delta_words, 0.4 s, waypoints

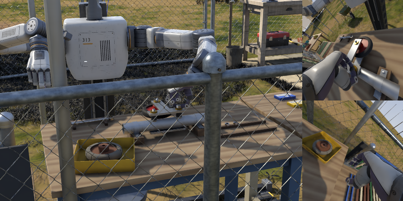R -373 428 1438, 0 100 0, 17 0 -99, 45, tips 15 17 124, 24 76 126, 6 77 125, -10 40 66, -21 39 59. L 93 550 1551, 0 100 -1, 94 0 -35, 5, tips 18 -33 106, 18 -60 108, 7 -45 63, -10 -42 56, -22 -42 51. Base. Camera 651, -1 31 95, 100 2 0

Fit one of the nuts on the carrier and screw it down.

R right 0 close 1t500500500i500500500m500500500r500500499l500500499 L left 2 away 2 cw 55 close 5t500495498i501507497m500500500r500500500l500500500 B500500500
